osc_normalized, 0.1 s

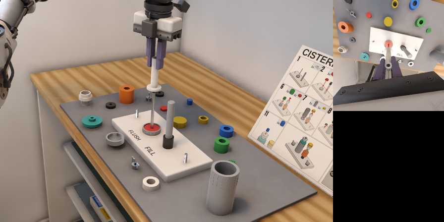R 656 11 233, 0 0 -100, 42 -91 0, 17. Base. Camera 161 -782 595, 50 73 -47, 84 -53 7

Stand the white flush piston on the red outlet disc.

[0.000, 0.000, -0.016, 0.000, 0.000, 0.000, 0.75, 0.000, 0.000, 0.000]
